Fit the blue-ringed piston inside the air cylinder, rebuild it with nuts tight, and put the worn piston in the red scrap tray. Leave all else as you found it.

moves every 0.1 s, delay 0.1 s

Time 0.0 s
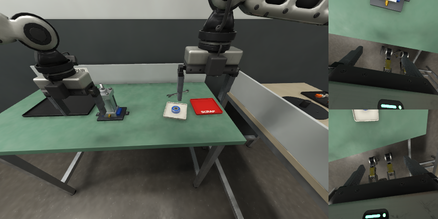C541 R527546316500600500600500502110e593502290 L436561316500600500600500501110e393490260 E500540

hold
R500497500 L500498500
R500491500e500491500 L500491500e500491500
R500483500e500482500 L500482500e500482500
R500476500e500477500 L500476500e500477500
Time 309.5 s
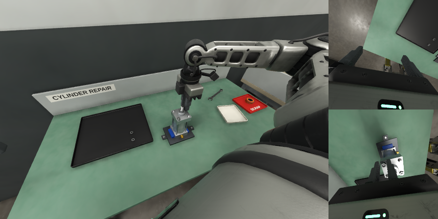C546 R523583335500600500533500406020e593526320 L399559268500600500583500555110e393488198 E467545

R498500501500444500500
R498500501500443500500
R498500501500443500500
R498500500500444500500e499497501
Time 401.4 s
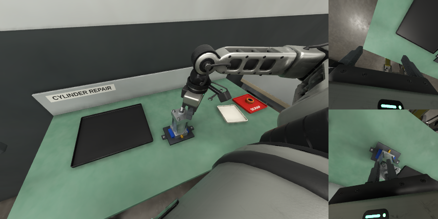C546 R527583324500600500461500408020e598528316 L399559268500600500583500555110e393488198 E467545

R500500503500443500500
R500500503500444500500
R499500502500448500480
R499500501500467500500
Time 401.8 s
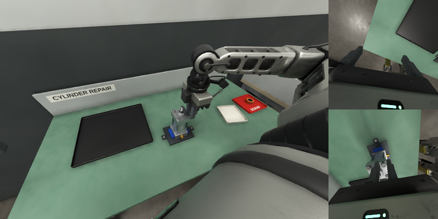C546 R527583325500600500542500409020e598528316 L399560268500600500583500555110e393488198 E467545

R500500501500487500500
hold
hold
hold
R501500499500524500500
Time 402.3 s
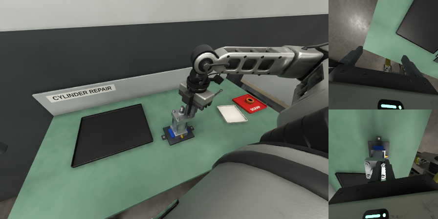C546 R527584325500600500560500420012e598528316 L399560268500600500583500555110e393488198 E467545

R501500498500547500500e501497498
R501500498500556500500
R500500498500556500500
R500500498500556500500
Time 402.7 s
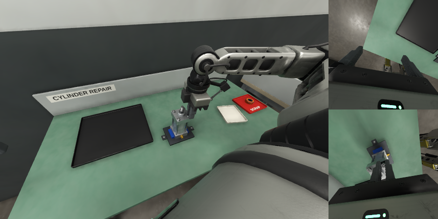C546 R527584324500600500519500402012e599528316 L399560268500600500583500555110e393488198 E467545

R499500498500556500500
R499500498500557500500
R498500498500557500500
R498500498500556500500e498496501 Le501500500
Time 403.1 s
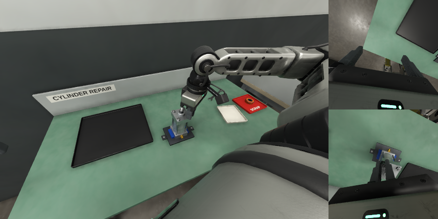C546 R527584323500600500440500420012e598528316 L399560268500600500583500555110e393488198 E467545

R498500499500552500500
R499500499500533500500
R499500499500509500510
R501500500500479500508
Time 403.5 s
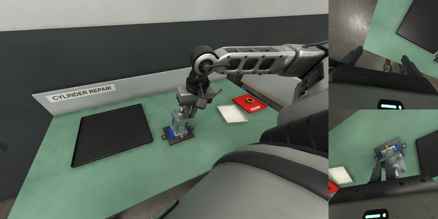C546 R526584323500600500401500487012e598527316 L399560268500600500583500555110e393488198 E467545

R502500501500456500500
R502500501500446500500
R502500502500444500500
R502500502500443500500
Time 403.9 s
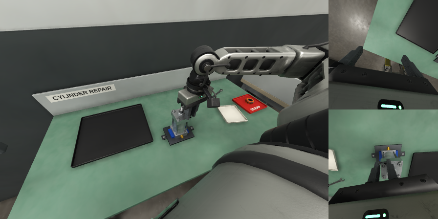C546 R526584323500600500420500440020e598527316 L399560268500600500583500555110e393488198 E467545

R501500502500443500500
R500500502500443500500
R500500502500444500500e499497499
R500500503500444500500
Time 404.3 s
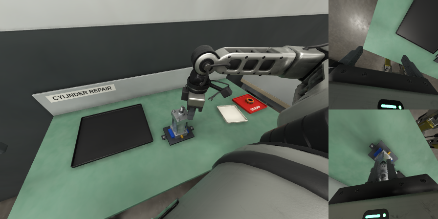C546 R527584324500600500492500400020e598528316 L399560268500600500583500555110e393488198 E467545

R499499503500447500500
R499500501500466500500
R500500500500492500480
R501500499500522500500
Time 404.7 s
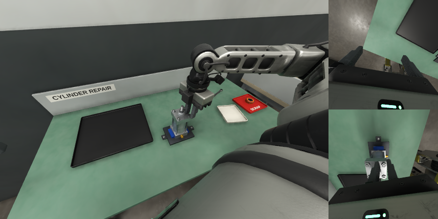C546 R527583325500600500556500417020e598527316 L399559268500600500583500555110e393488198 E467545

R501500498500544500500
R500500498500554500500
R500500498500556500500
R500500498500557500500e499497499
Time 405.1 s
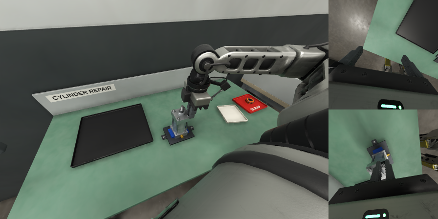C546 R527583324500600500510500400012e598528316 L399559268500600500583500555110e393488198 E467545

R499500498500557500500
R499500498500556500500
R498500498500556500500
R498500498500557500500
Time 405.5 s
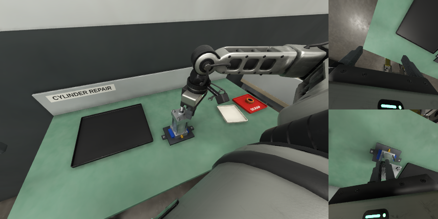C546 R527583323500600500432500426012e598527316 L399559268500600500583500555110e393488198 E467545

R498500499500553500500
R498500499500533500500
R499500500500509500510
R501500500500479500508
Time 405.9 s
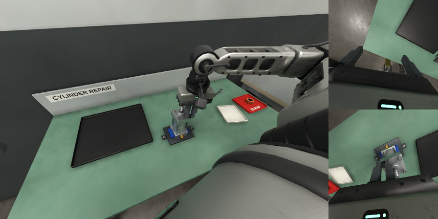C546 R526583323500600500401500487012e598527316 L399559268500600500583500555110e393488198 E467545

R502500500500455500500
R502500501500445500500e501498498
R502500502500444500500
R501500502500444500500
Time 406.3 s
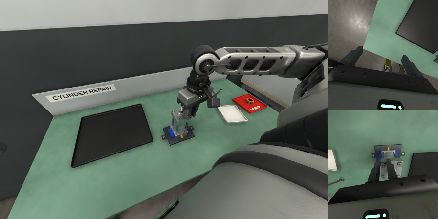C546 R526584323500600500421500439020e598528316 L399559268500600500583500555110e393488198 E467545

R501500502500443500500
R501500503500443500500
R501500503500444500500
R500500502500444500500
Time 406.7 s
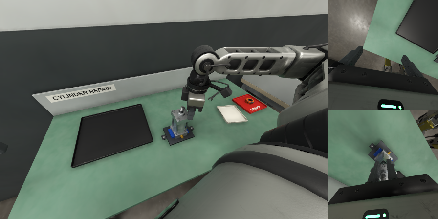C546 R527584324500600500492500400020e598528316 L399560268500600500583500555110e393488198 E467545

R499500502500447500500e499497500
R499500501500466500500
R499500500500492500480
R500500499500522500500
